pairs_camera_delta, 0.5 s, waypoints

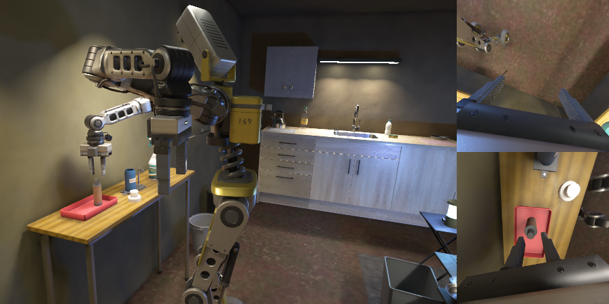R -545 84 1200, -4 97 22, 100 3 3, 33. L -106 49 555, -4 97 22, -8 22 -97, 110. Base. Camera 517, 4 -97 -22

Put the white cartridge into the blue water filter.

R: position x=+146 y=-51 z=+102 rotation rx=-0.3 ry=+0.1 rz=-0.2 grip=+3 | L: position x=+0 y=+0 z=+0 | base forward=+0 left=+0 turn_left=+0.0
